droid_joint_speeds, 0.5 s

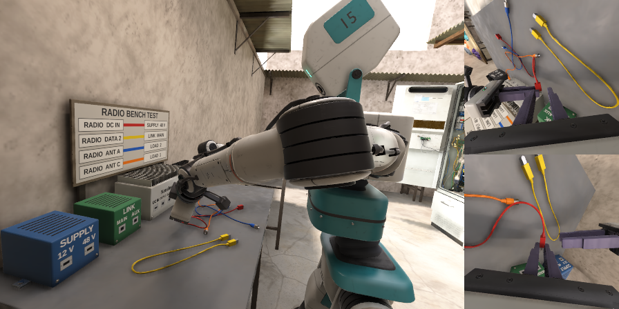R joints 66 13 -67 74 82 -61 42, 553 111 94, 12 67 -73, -20 74 64, 12. L joints 103 65 -121 112 111 -22 39, 516 163 114, 42 -64 -64, 0 71 -71, 32. Torso joints 384. Base. Camera 230 774 397, 22 -96 -14, -97 -24 8

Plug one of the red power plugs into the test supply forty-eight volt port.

[-0.03, -0.08, 0.04, -0.11, -0.01, 0.06, 0.28, 1.00, 0.00, 0.00, 0.00, 0.00, 0.00, 0.00, 0.00, 0.75, 0.000, 0.000, 0.000, 0.000]
